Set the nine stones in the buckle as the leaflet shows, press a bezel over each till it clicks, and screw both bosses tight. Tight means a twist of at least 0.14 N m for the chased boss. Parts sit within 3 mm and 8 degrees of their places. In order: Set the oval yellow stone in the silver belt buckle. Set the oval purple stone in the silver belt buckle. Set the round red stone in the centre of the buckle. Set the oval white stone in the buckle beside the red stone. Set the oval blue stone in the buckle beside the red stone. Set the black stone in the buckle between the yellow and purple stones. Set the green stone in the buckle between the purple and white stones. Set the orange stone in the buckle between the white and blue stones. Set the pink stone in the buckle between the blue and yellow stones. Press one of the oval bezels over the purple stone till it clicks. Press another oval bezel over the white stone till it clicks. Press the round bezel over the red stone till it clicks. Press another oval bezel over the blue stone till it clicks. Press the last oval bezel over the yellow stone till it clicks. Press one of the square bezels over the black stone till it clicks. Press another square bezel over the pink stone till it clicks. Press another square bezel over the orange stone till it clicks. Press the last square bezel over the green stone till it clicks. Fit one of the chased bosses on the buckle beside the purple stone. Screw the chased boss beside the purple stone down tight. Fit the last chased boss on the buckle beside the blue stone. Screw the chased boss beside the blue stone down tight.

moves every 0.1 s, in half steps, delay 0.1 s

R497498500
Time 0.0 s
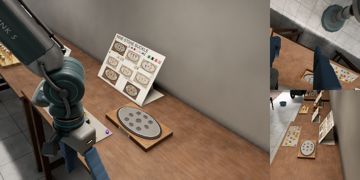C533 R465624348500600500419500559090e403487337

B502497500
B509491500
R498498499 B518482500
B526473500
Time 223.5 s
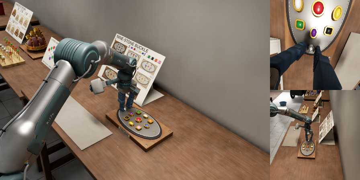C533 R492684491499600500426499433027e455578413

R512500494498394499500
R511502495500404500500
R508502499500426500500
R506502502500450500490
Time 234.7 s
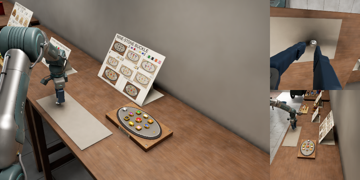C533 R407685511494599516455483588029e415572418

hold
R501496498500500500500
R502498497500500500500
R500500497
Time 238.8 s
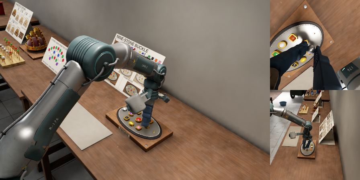C533 R519676454494599484473483405023e468571398

R544522480500476497500
R519514491500488497500
hold
hold
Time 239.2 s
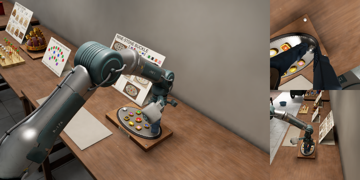C533 R530681449498599483493483402023e473574397

hold
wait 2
R496498502
hold
hold
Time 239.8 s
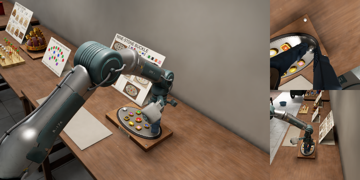C533 R529681450499599483493483402023e473574397

R497496500
hold
hold
R500504497500498500500
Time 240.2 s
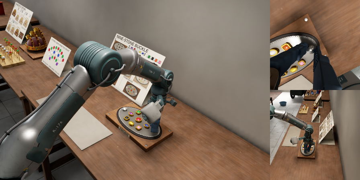C533 R529681450499599483493483402023e473574398

R501512498500496500500
R500514497
R498512499
R497508498
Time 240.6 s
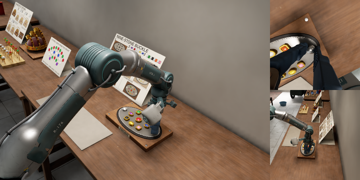C533 R530683450499599483495483402023e474575398

R498506499
hold
R498498499500500500500
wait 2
R496498499500518500500
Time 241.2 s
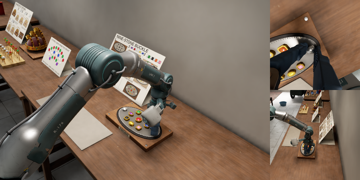C533 R529685450499598483495483402023e474576398

R493498500500538500500
R490498503500566500500
R489498505500588500500
R488498506500604500500
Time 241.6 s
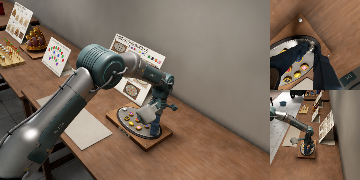C533 R529685450494598483469483407023e475577398

R489498509502612501500
R492498511502614501500
R493498513502614501500
R496498512503614500500
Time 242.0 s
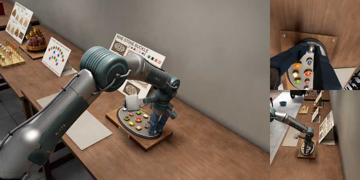C533 R527685452484598493412483456023e477577396

R499498512501614498500
R502498511500614500500
R505498511500614500500
R506498509501614498500
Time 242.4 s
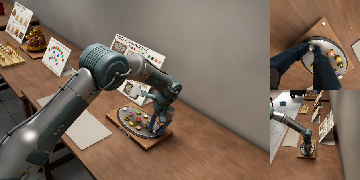C533 R527685455484598507408482536023e477574393

R508498506501614498500
R509498504501614498500
R510498503500612500500
R511498498500612500500
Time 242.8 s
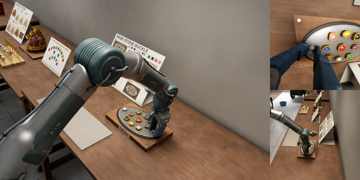C533 R529685456493598517455482588023e474569390

R511498495501614498500
R509498494501612498500
R509498491500610500500
R505500489500608500500
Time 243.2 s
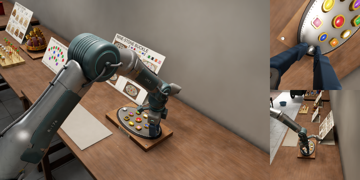C533 R532685456510598517543481588023e471566390

R504500488500608500500
R502500487499606502500
R499500487499600502500
R498498489497580500500
